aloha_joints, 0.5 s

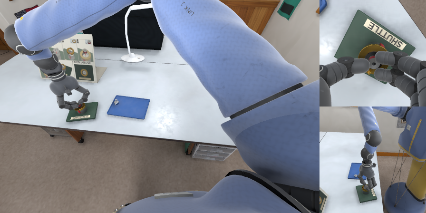R joints 110 -10 -113 85 -66 22 72, 694 286 69, -1 -2 -100, -39 92 -1, 7, tips 0 -16 159, 15 13 160, -15 13 160. Torso joints 584. Base. Camera 132 -20 610, 62 -16 -77, -25 -97 0
[1.917, -0.172, -1.977, 1.477, -1.153, 0.386, 1.257, 0.04, 0.000, -0.016, 0.159, 0.015, 0.013, 0.160, -0.015, 0.013, 0.160, 0.584, 0.000, 0.000, 0.000]

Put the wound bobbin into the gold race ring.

[1.905, -0.174, -1.982, 1.475, -1.148, 0.374, 1.258, 0.00, 0.000, -0.012, 0.156, 0.015, 0.009, 0.158, -0.015, 0.011, 0.159, 0.584, 0.000, 0.000, 0.000]
